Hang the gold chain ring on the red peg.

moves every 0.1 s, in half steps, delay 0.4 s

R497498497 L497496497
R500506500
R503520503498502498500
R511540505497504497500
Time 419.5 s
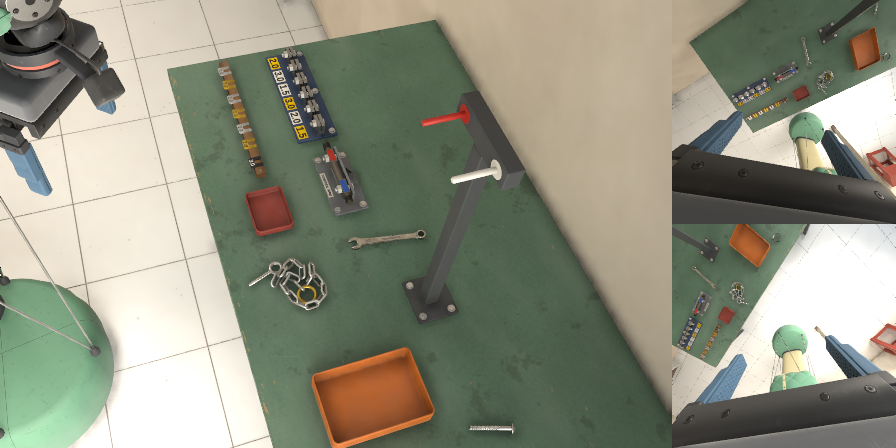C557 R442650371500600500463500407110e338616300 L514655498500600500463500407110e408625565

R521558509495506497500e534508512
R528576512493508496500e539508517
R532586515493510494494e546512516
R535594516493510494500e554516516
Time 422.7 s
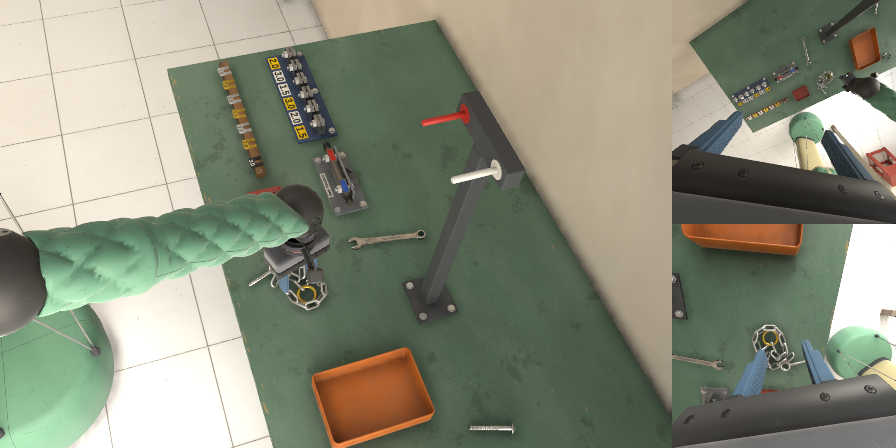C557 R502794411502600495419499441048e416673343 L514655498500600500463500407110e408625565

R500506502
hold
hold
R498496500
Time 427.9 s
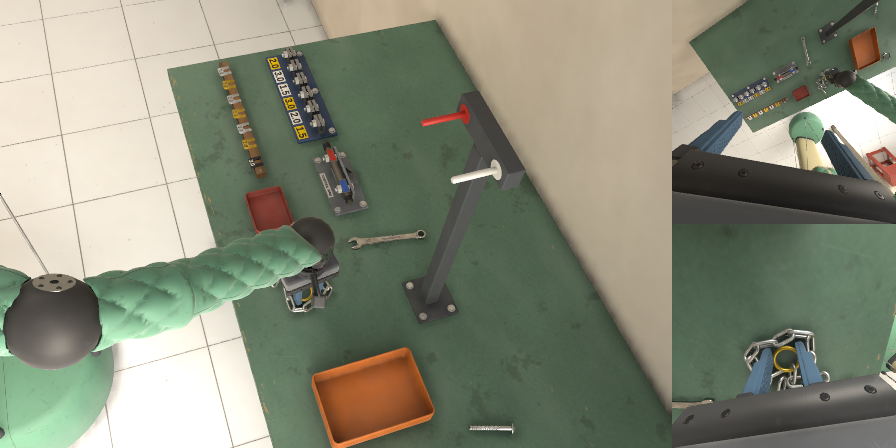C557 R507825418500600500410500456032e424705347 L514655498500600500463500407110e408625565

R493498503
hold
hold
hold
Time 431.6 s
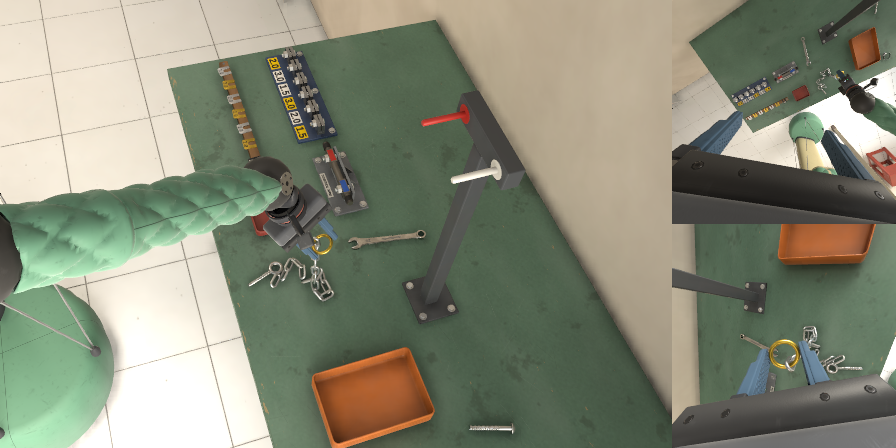C557 R515776422550587502433540437041e411660344 L514655498500600500463500407110e408625565

R527388500497488465500
R529390500499488465500
R531388499499488465500e495508476
R531388501497488465500e498510481
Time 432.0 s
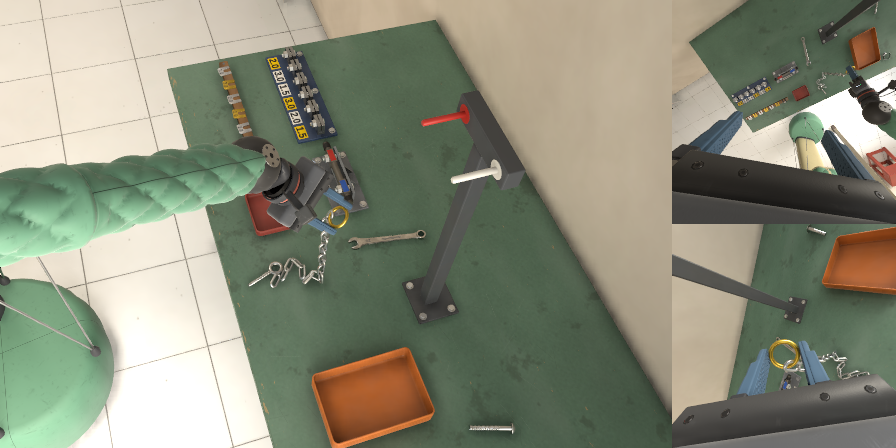C557 R521753422569572508452554431041e403648341 L514655498500600500463500407110e408625565

R530386502495488466500e502518480
R530388502495490466500e507526479
R528398502497492469500e511526486
R522418503497492475500e514526493
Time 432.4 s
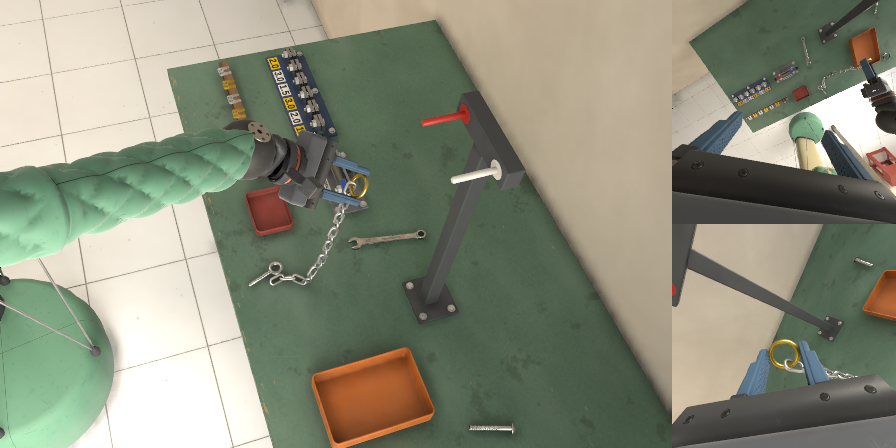C557 R528729422584552514474563427041e398645334 L514655498500600500463500407110e408625565

R516436501498496481500e515524499
R510456502499498485500e515520505
R502476500e517518508
R498490500e515516507
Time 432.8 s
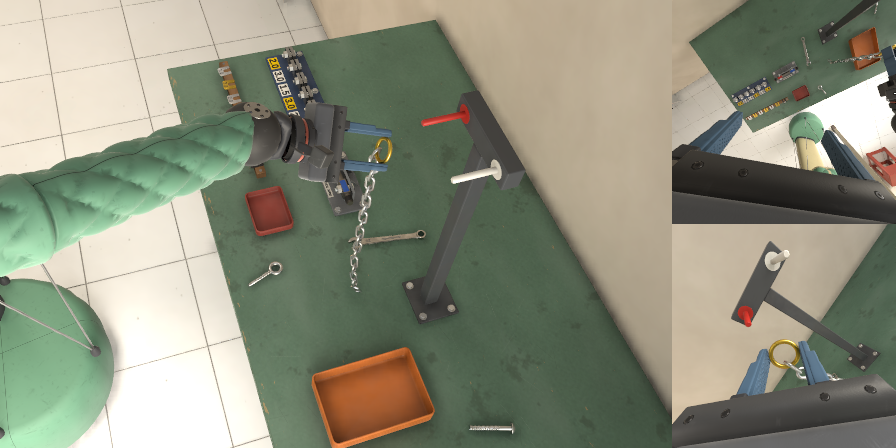C557 R535706423593531519495564423041e397646329 L514655498500600500463500407110e408625565

Re514514509
hold
hold
hold
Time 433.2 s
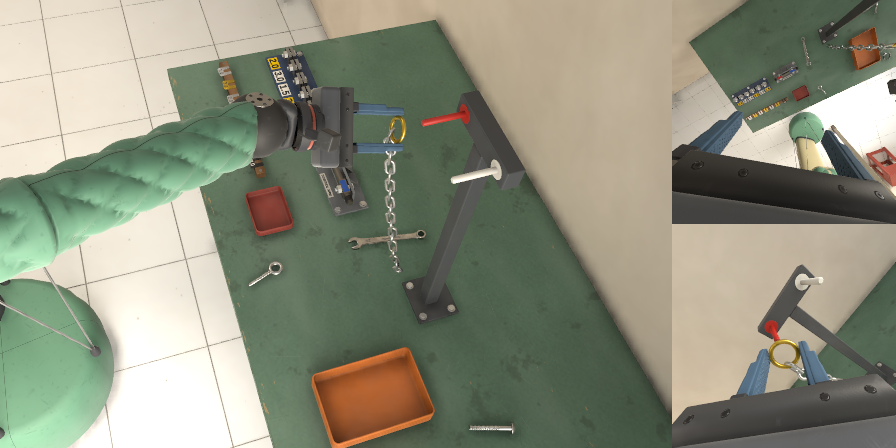C557 R538697423595522521503563422041e397647328 L514655498500600500463500407110e408625565

hold
hold
hold
hold
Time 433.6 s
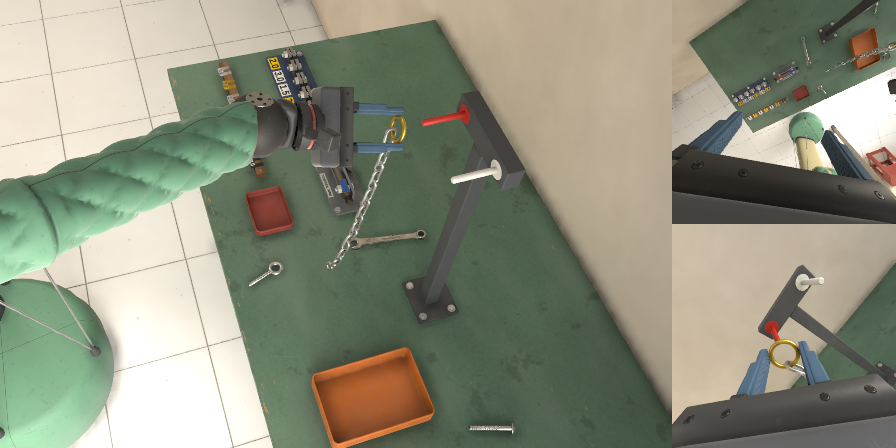C557 R538697423595522521503563422041e397647327 L514655498500600500463500407110e408625565

hold
hold
hold
hold
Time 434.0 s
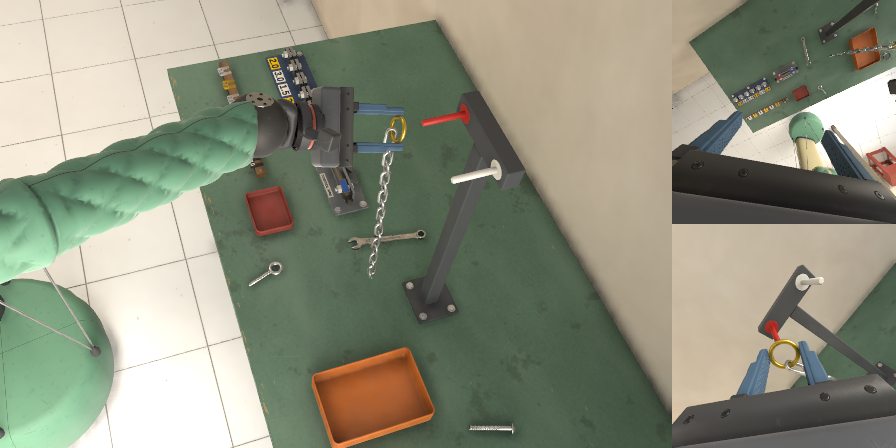C557 R538697424595522521503563422041e397647327 L514655498500600500463500407110e408625565

hold
hold
R497496497498500498500
hold
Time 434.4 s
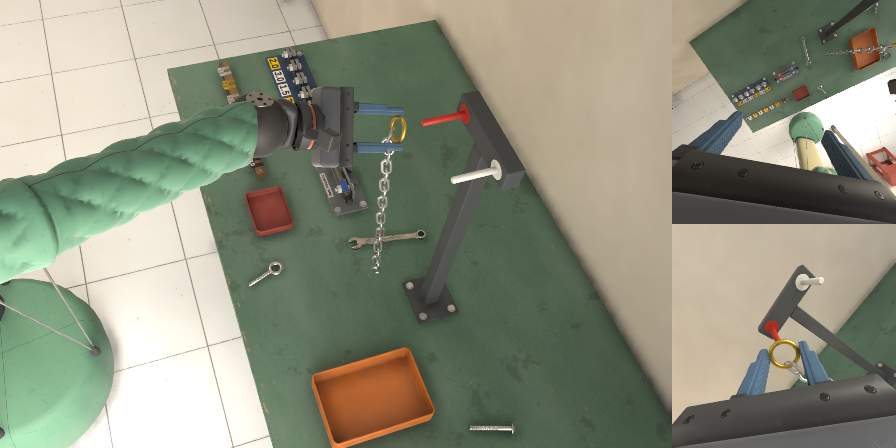C557 R538697424595522521503563422041e397647327 L514655498500600500463500407110e408625565

hold
R496494499
hold
hold
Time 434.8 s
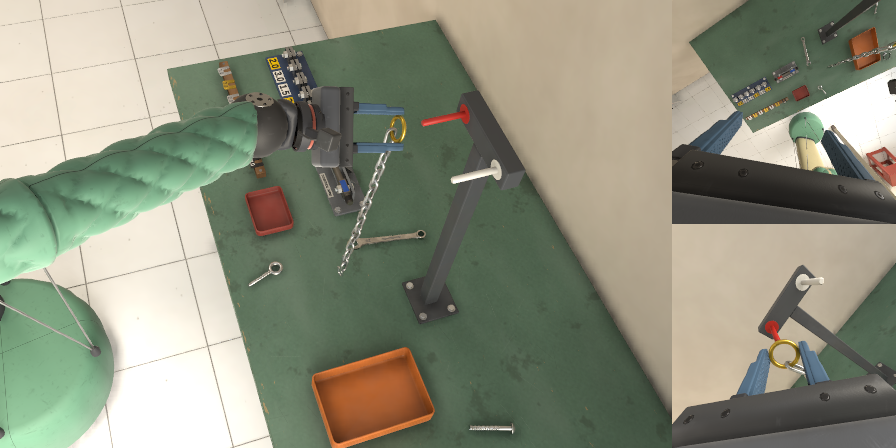C557 R538697423595522521503563422041e397647327 L514655498500600500463500407110e408625565

hold
hold
hold
hold
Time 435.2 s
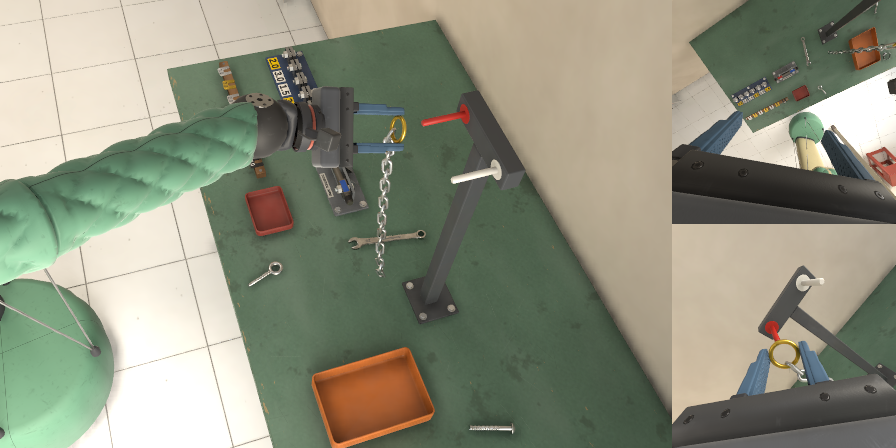C557 R538697423595521521503562422041e397647327 L514655498500600500463500407110e408625565

hold
hold
hold
hold
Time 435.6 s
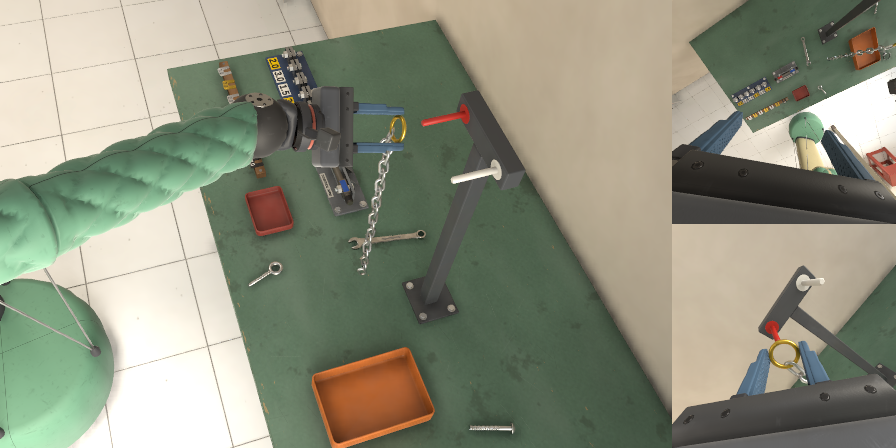C557 R538697423595521521503562422041e397647327 L514655498500600500463500407110e408625565

hold
hold
hold
hold
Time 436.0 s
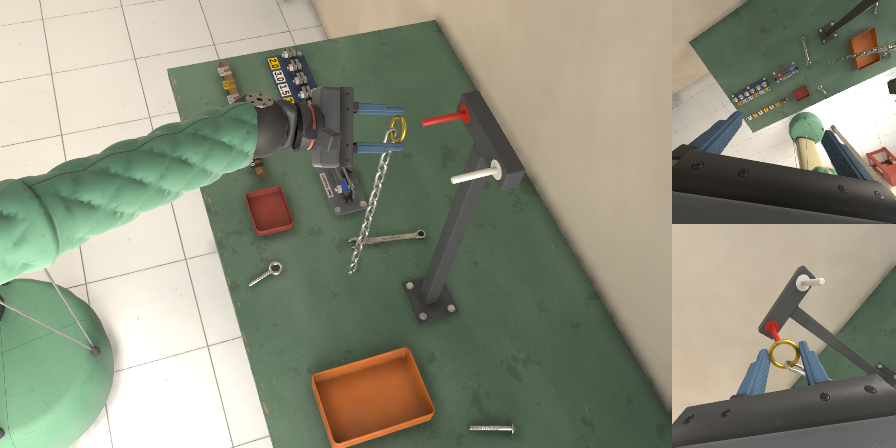C557 R538697423595521521503562422041e397647327 L514655498500600500463500407110e408625565

hold
hold
hold
hold
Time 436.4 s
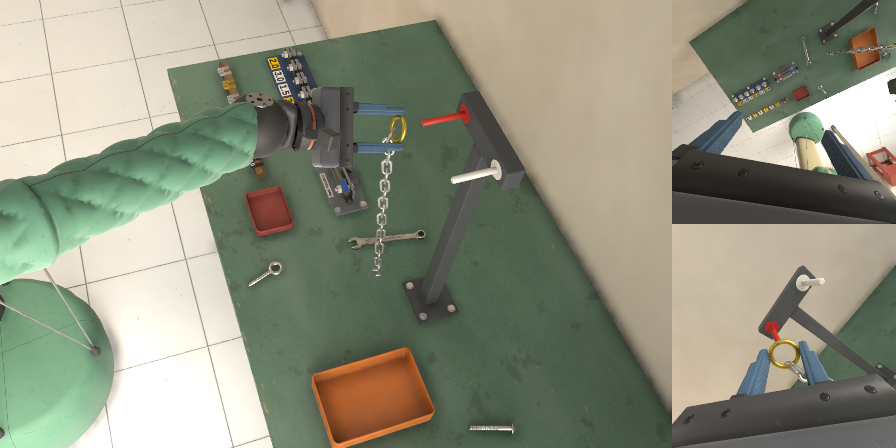C557 R538697423595521521503562422041e397647327 L514655498500600500463500407110e408625565

hold
hold
hold
hold
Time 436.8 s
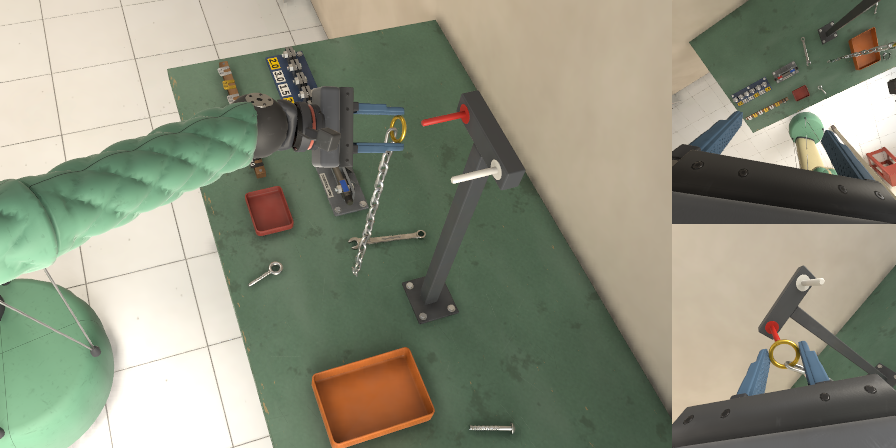C557 R538697423595521521503562422041e397647327 L514655498500600500463500407110e408625565

hold
hold
hold
hold
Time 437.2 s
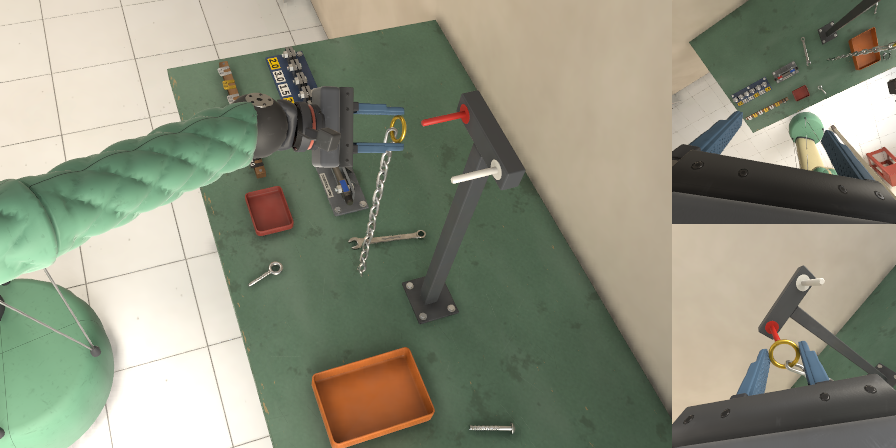C557 R538697423595521521503562422041e397647327 L514655498500600500463500407110e408625565

hold
hold
hold
hold
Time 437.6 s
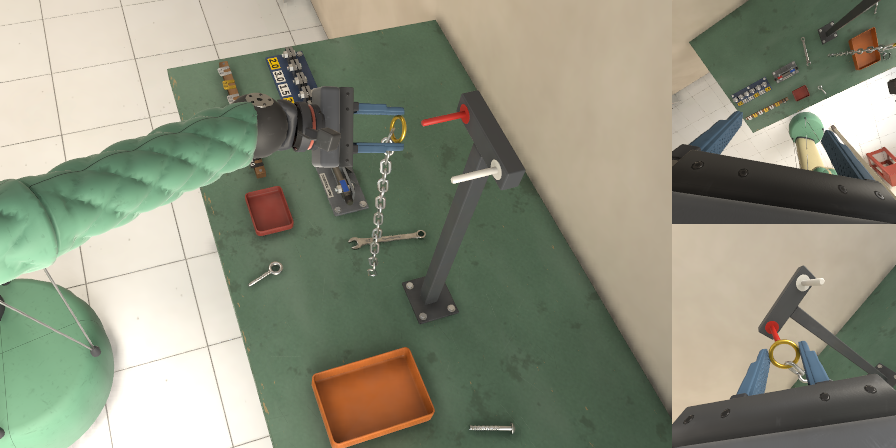C557 R538697423595521521503562422041e397647327 L514655498500600500463500407110e408625565

hold
hold
hold
hold
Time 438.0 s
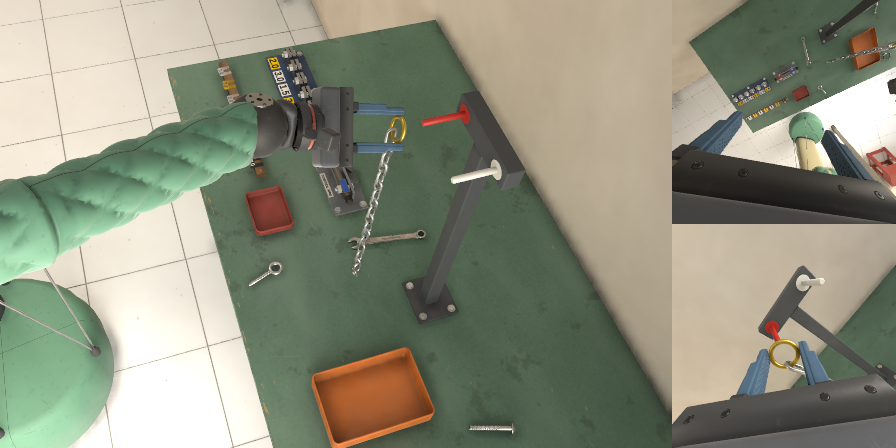C557 R538697423595521521503562422041e397647327 L514655498500600500463500407110e408625565

hold
hold
hold
hold
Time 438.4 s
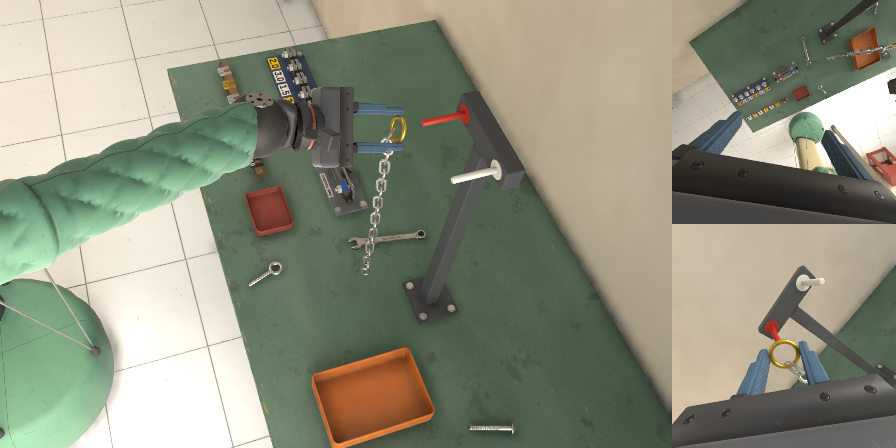C557 R538697423595521521503562422041e397647327 L514655498500600500463500407110e408625565

hold
hold
hold
hold
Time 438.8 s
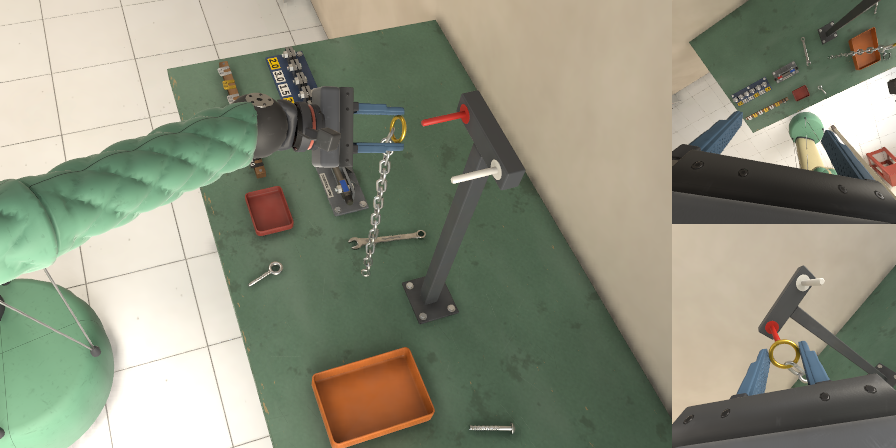C557 R538697423595521521503562422041e397647327 L514655498500600500463500407110e408625565

R510496502
R525498508
R534500512
R538498514
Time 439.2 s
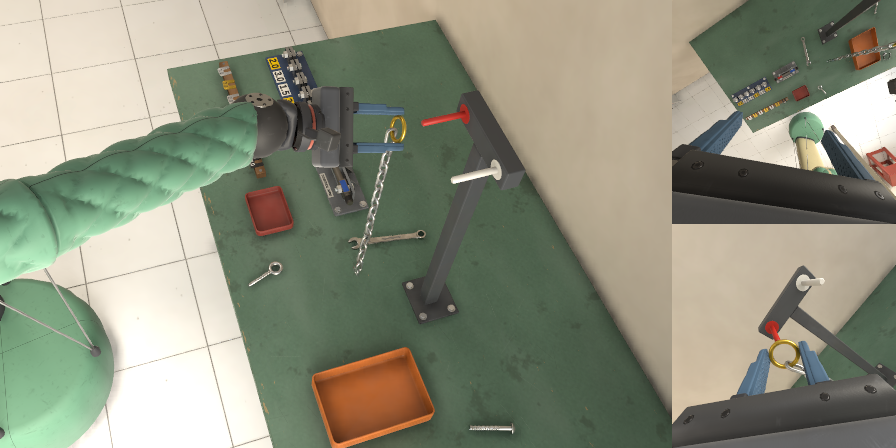C557 R538697423595521521503562422041e397647327 L514655498500600500463500407110e408625565

R540496513
R536496514e532520550
R532496511
R528496510
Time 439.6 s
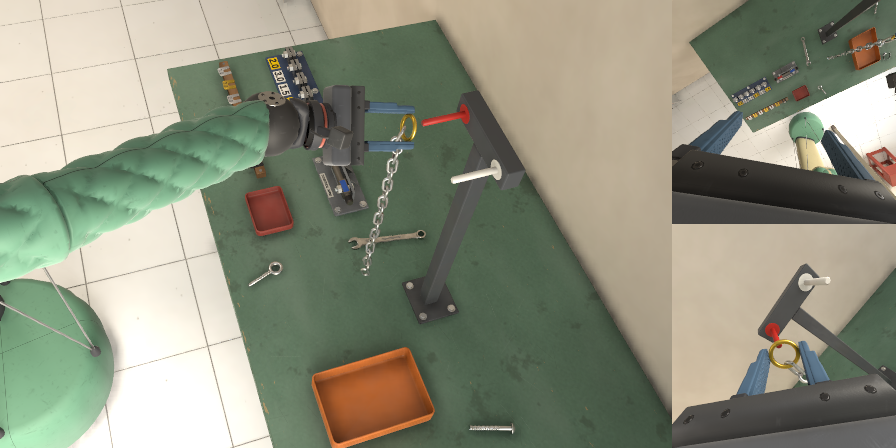C557 R544698425595521521503562422041e400649331 L514655498500600500463500407110e408625565

R525500508
R520502504 L497496497
R508502502
hold
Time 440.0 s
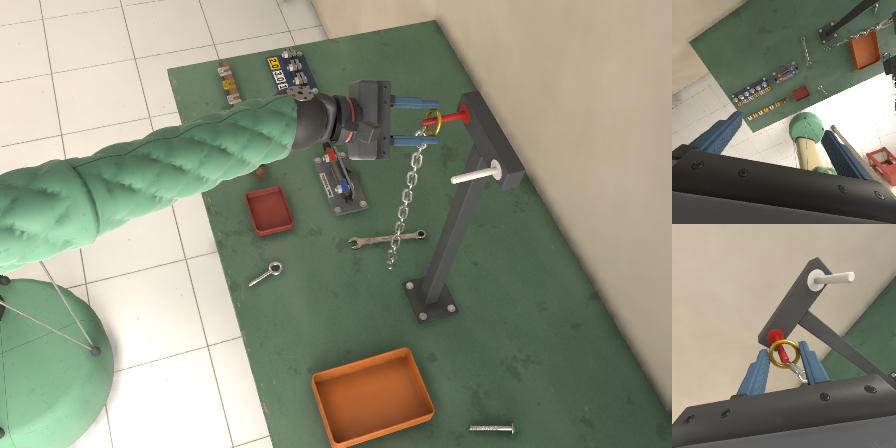C557 R553698428595521521503562422041e404651339 L514655498500600500463500407110e408625565

hold
hold
hold
hold
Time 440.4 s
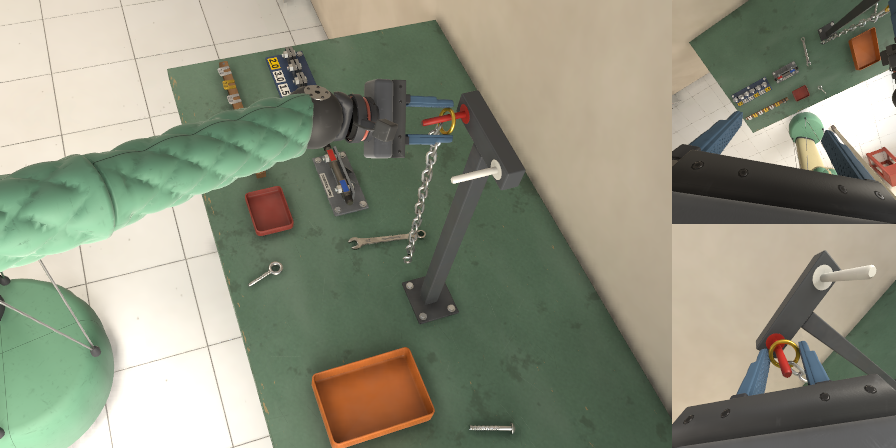C557 R558699430595521521503562422041e407654342 L514655498500600500463500407110e408625565

hold
hold
hold
hold
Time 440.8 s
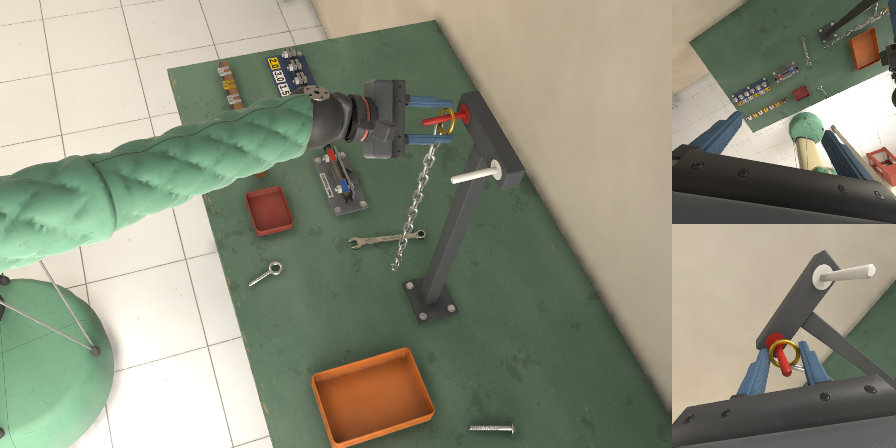C557 R557699430595521521503562422041e407654342 L514655498500600500463500407110e408625565

hold
hold
hold
hold
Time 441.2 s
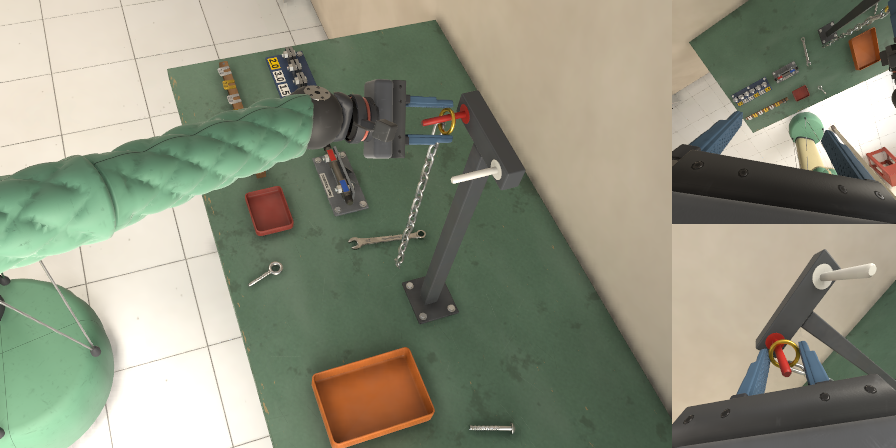C557 R557699430595521521503562422041e407654342 L514655498500600500463500407110e408625565

hold
R496496499500500500523
hold
hold
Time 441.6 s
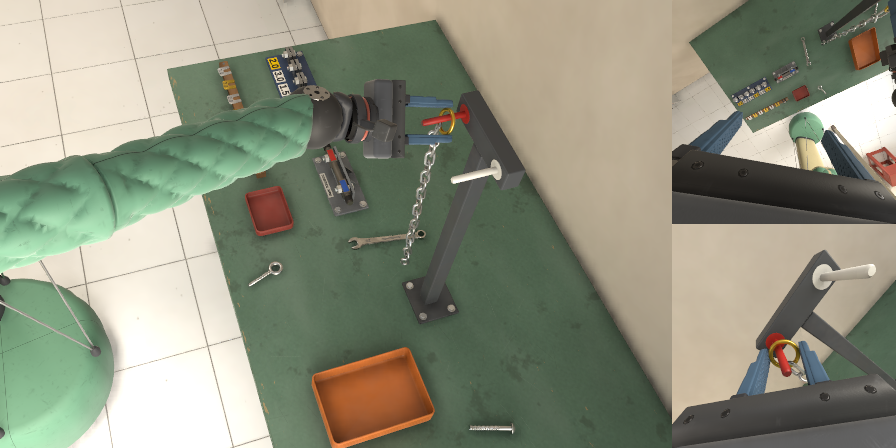C557 R557699430595521521503562422041e407654342 L514655498500600500463500407110e408625565

hold
R495498497
R485498493
R472498490
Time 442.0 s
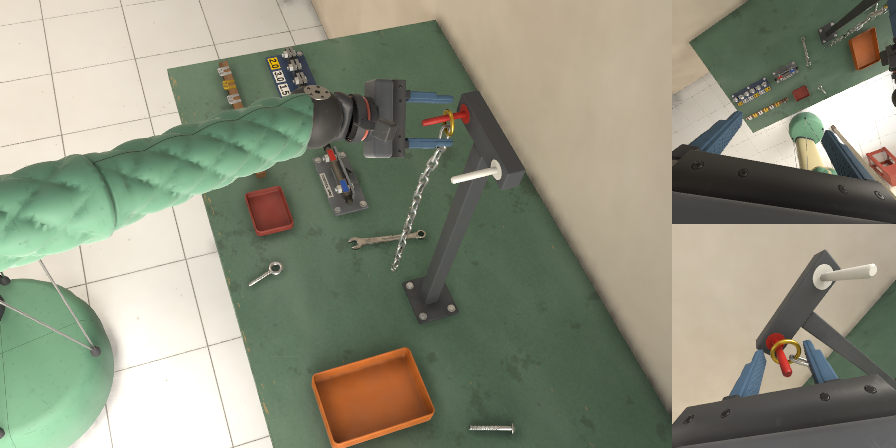C557 R557699430595521521503562422063e407653342 L514655498500600500463500407110e408625565

R454496484
R441496479
R428496474e478492460
R420496474e474490458
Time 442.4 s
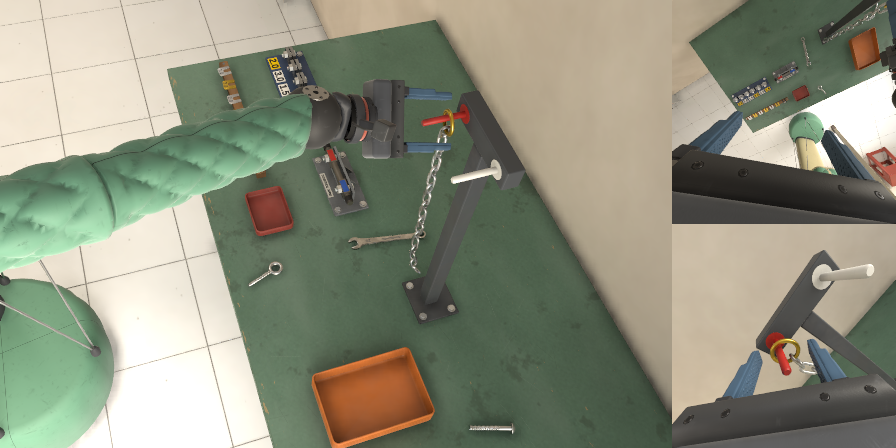C557 R556699430595521521503562422064e406653341 L514655498500600500463500407110e408625565

R427496476e478494462
R441498481e484498470
R458498487e492502482
R471498492e498506491
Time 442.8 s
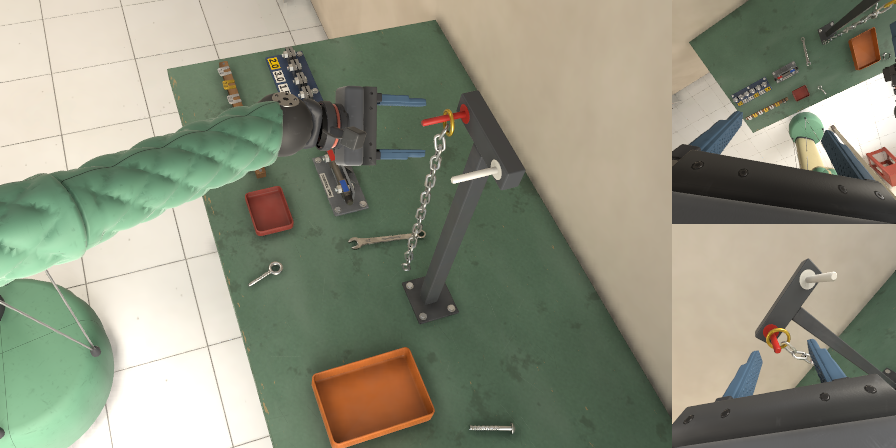C557 R545699425595521521503562422064e401650331 L514655498500600500463500407110e408625565

R485498495e504508499
hold
R496496499
hold
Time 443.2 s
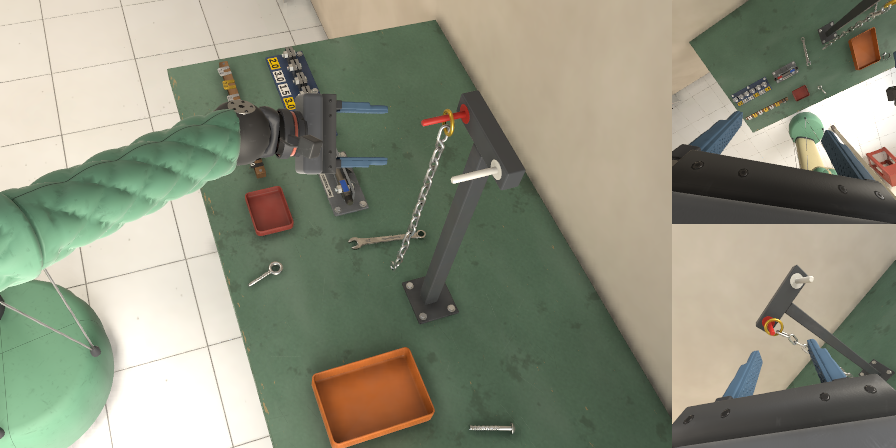C557 R532699421595521521504562422064e395647323 L514655498500600500463500407110e408625565

hold
hold
R497496497
hold
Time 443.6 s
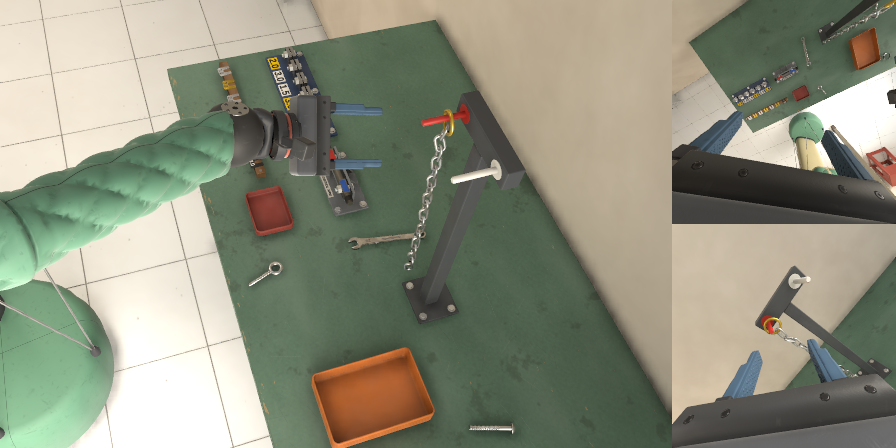C557 R530699421595521521503562422064e394647321 L514655498500600500463500407110e408625565

hold
hold
hold
hold
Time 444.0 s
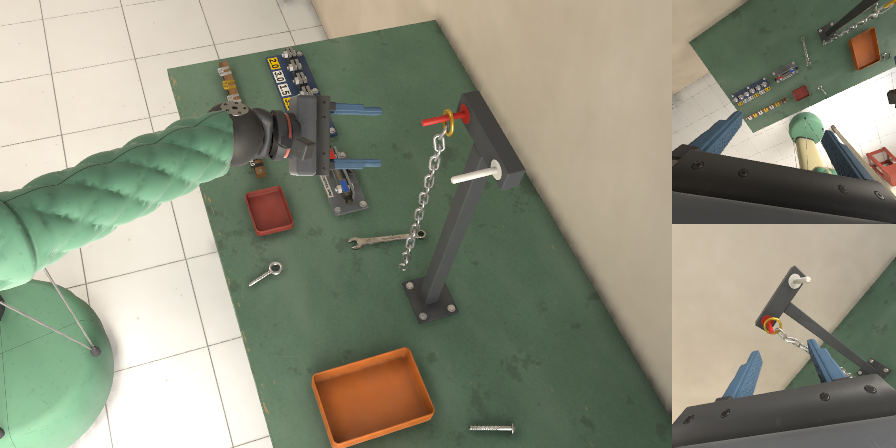C557 R530699421595521521503562422064e394647321 L514655498500600500463500407110e408625565

hold
hold
hold
hold
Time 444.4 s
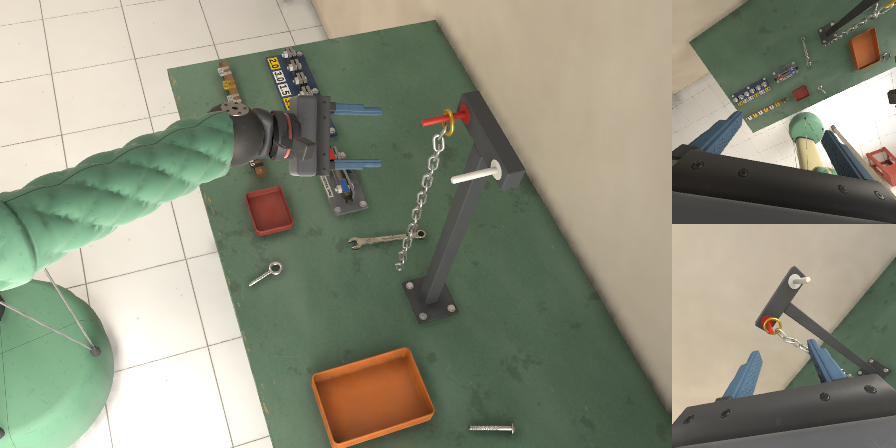C557 R530699421595521521503562422064e394647321 L514655498500600500463500407110e408625565

hold
hold
hold
hold
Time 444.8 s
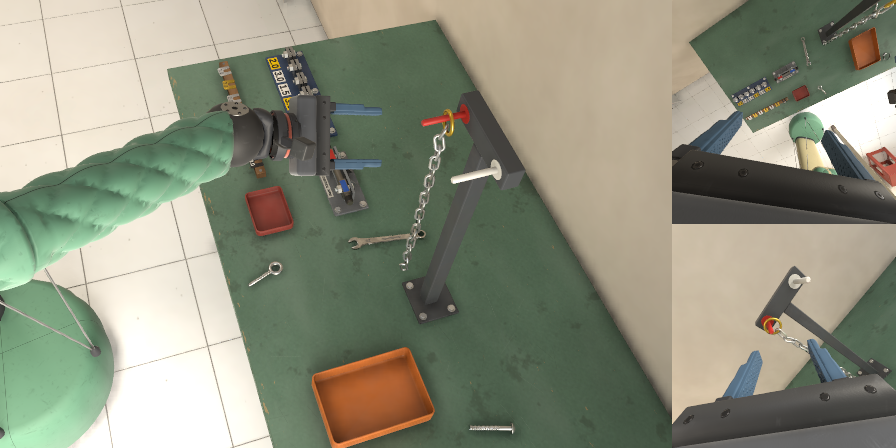C557 R530699421595521521503562422064e394647321 L514655498500600500463500407110e408625565

hold
hold
hold
hold
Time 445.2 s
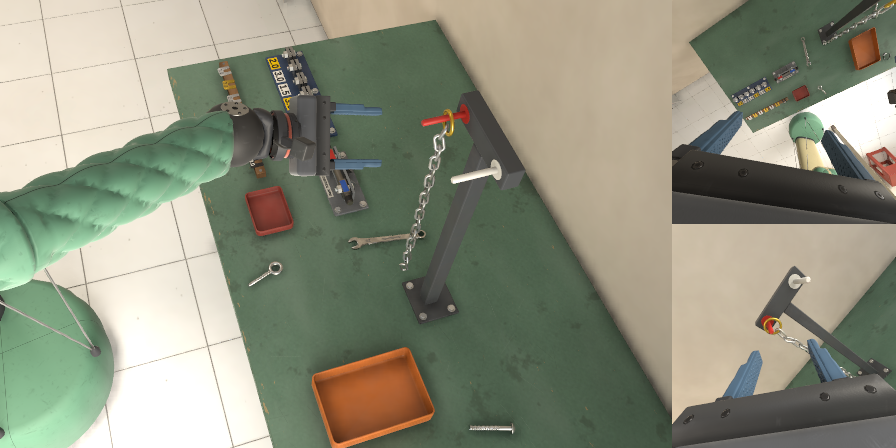C557 R530699421595521521503562422064e394647321 L514655498500600500463500407110e408625565

hold
hold
hold
hold
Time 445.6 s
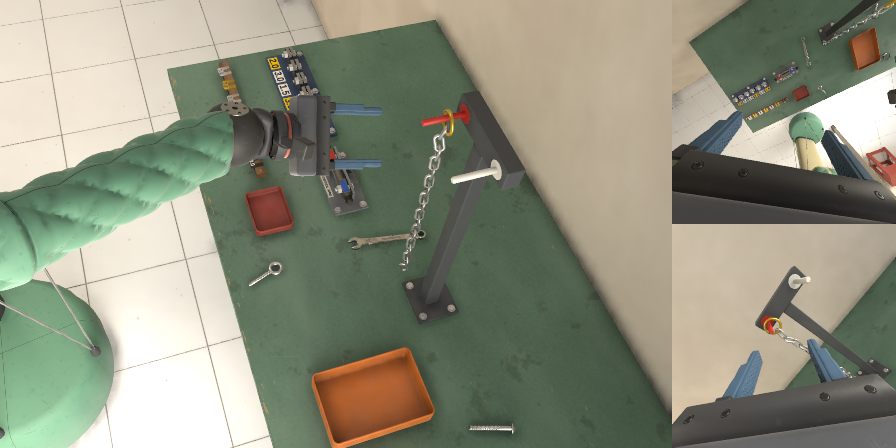C557 R530699421595521521503562422064e394647321 L514655498500600500463500407110e408625565

done
